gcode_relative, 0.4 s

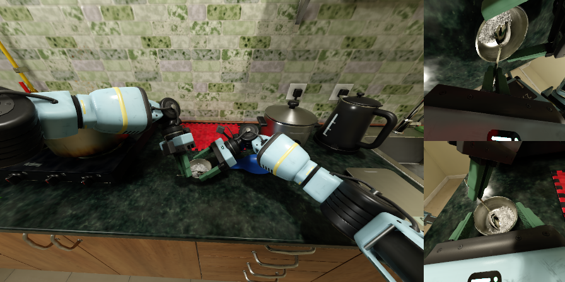R 575 62 41, -30 84 -46, 94 33 -1, 91. L 528 99 61, -49 -32 -81, -31 -80 51, 7. Camera 219 4 415, 81 3 -58, 4 -100 0

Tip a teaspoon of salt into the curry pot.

T1 G91 G1 X0.0 Y0.1 Z0.0 A0.0 B0.0 C0.0 S84.7
T2 G91 G1 X-2.2 Y-4.9 Z-2.6 A-0.3 B-1.2 C13.4 S4.1
